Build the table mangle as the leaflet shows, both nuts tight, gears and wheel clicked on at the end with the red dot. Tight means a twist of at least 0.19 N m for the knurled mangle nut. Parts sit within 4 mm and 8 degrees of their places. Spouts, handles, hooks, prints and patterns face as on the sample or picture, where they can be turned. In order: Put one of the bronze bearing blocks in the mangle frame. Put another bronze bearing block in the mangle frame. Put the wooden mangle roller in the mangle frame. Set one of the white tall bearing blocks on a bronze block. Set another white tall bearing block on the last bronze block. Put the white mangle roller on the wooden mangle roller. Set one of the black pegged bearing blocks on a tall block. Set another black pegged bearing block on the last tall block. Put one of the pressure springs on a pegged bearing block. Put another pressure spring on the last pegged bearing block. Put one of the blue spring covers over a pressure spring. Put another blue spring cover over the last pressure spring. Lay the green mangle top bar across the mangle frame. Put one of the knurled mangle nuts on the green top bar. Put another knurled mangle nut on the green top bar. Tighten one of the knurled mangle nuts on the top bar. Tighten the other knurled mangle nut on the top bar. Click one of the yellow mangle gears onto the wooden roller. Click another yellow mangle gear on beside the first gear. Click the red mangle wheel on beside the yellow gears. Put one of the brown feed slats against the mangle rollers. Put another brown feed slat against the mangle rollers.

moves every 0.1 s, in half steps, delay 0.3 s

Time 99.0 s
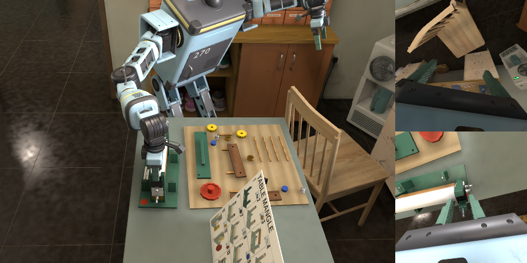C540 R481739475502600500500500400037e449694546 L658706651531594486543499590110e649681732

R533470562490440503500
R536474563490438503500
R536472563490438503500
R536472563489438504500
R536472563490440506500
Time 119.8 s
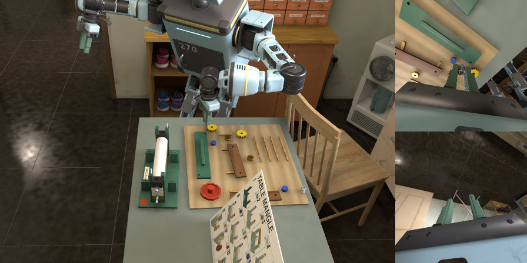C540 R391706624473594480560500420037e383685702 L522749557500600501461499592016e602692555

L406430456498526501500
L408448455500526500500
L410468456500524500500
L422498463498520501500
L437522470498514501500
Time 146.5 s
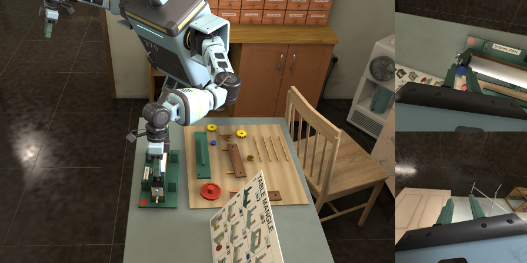C540 R341706657468594487539500408037e353685735 L479742476500597474500526597023e540694539

L500508500531500500500
L499508503525500499500
L499506503516500500500
L498504501
L498502501
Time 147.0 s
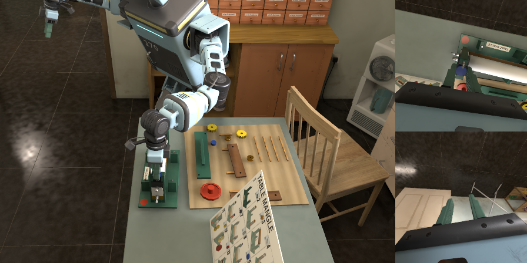C540 R341706657468594487539500408037e353685735 L479743475500600495500505600023e530694538

L500502500500500500500
hold
hold
hold
L500502500500500500510
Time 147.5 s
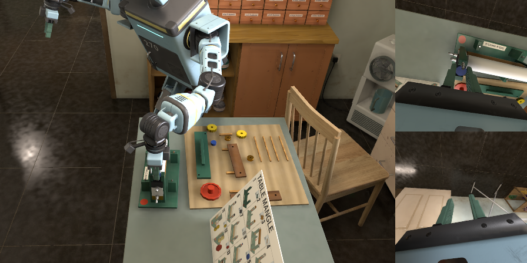C540 R341706657468594487539500408037e353685735 L479744476500600499500501600023e525694538

hold
L500500500
hold
L500492500
L500482500
L499460503500502500500
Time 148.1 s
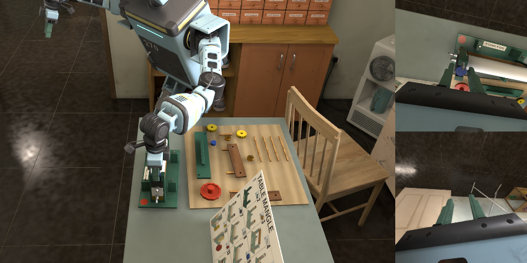C540 R341706657468594487539500408037e353685735 L479744476500600500500500600033e525694538

L500438507500508500500
L502430520496522500500
L505442539492542498500
L506458552489554497500
L504468556489558497500e563488508
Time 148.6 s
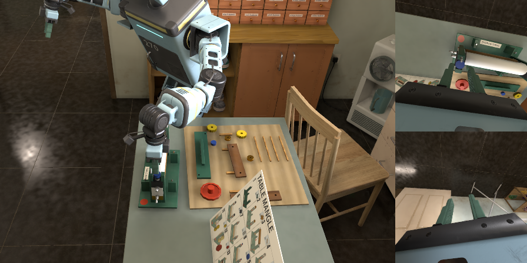C540 R341706657468594487539500408037e353685735 L479734477500600499505501600033e525690538

L504472556489560497500
L502472557491560496500
L505474558491560496500
L505474558490560495500
L505474558489560493500
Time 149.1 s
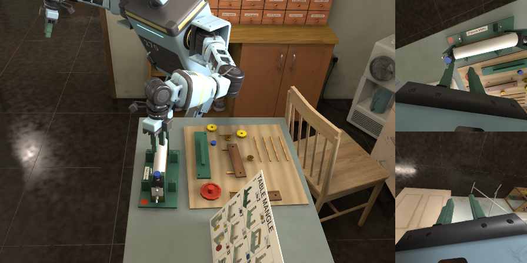C540 R341706657468594487539500408037e353685735 L480723491499599488553510584033e541687540

L502472557489560493500
L502472557488558491500
L504472556487558489500
L504472556488558488500
L502472557488558488500
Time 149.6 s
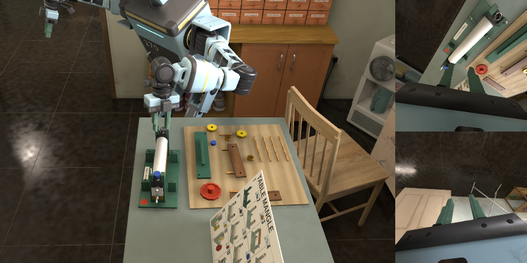C540 R341706657468594487539500408037e353685735 L481716507496598479590513541033e552686543

L503476555488554488500
L503478552488550488500
L502480541490542492500
L502486527494528494500e511490503
L501494513498514497500
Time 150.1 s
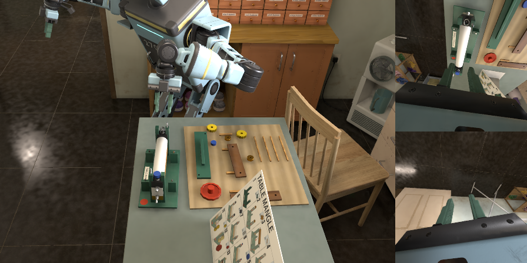C540 R341706657468594487539500408037e353685735 L482709522492595470599504488033e558685546

L499498505
L498500501500502500500
L500500500
hold
B500500502
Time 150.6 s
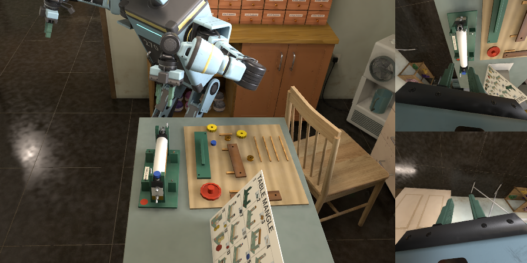C540 R341706657468594487539500408037e353685735 L482706527490594468595500470033e560683547

B500501508
B499501518
B499501527
B499502536
B499502544
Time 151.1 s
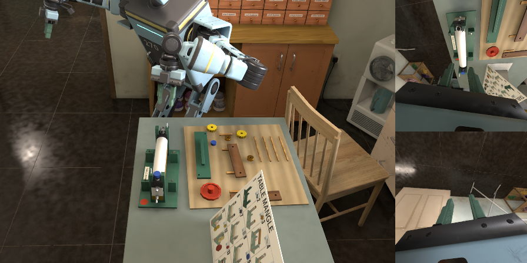C540 R342706655469594486540500408037e353685734 L485706527490594467596500471033e562683547

B499502552
B499503559
B499504566
B499504571
B498504575
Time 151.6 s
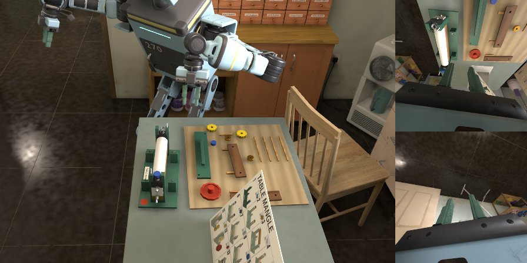C540 R348706631471594482554500416037e347685713 L510706528496594466599500486033e580683559

B498504578
B498503580
B498503581
B498504581
B498504580
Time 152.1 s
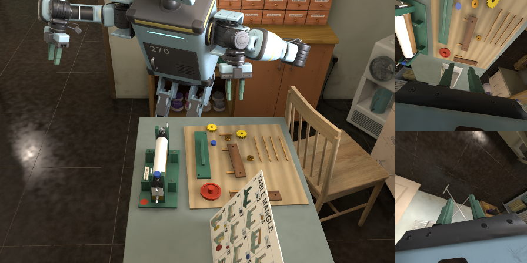C540 R368706594477594475575500434037e344685673 L552706539505594466599500514033e610683587

B498504578
B499504575
B499504570
B499503565
B498503559
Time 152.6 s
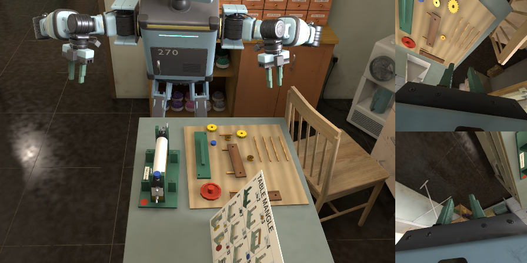C540 R400706561486594469591500460037e353685630 L592706564515594469590500543033e633683628

B499502552
B499502544
B499502536
B499502527
B500501518
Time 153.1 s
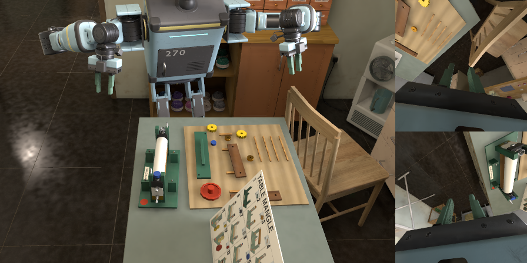C540 R430706544493594466598500481037e370685599 L616706590521594473578500562033e642683663

B500500509
hold
hold
hold
hold
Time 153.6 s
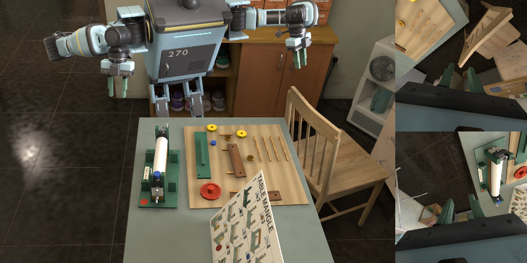C540 R440706539496594466599500489037e378685588 L622706599523594475573500568033e643683677

hold
hold
R511500503502504499506
R526500505502508496500
R552502508503516493500
R574508511505524492500
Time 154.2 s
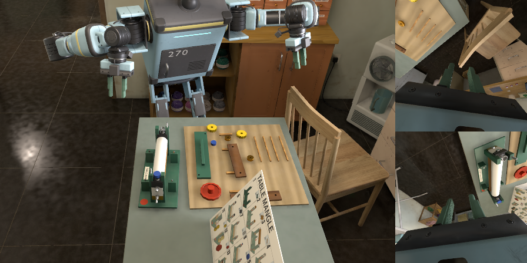C540 R440706540496594466599500489037e378685588 L622706599523594475573500568033e643683677

R597518514506532491500e568480442
R611530517510538489500e576466445
R613542521510542489500e581470449
R607552519508544490500e587492450
R604564517508542490500e587508454
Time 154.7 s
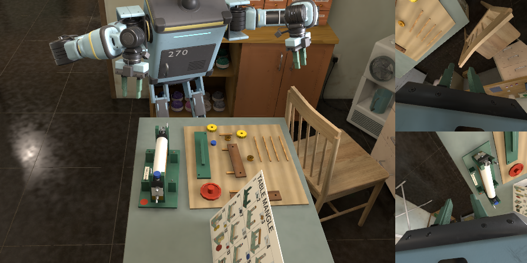C540 R456708542496596471596495471043e389682578 L622706599524594475573500568033e643683676

R601574516508540490500e587526459
R599574517508540490500e589532465
R597576518509542492500e586532472
R596574516509542492500
R596576516509540492500
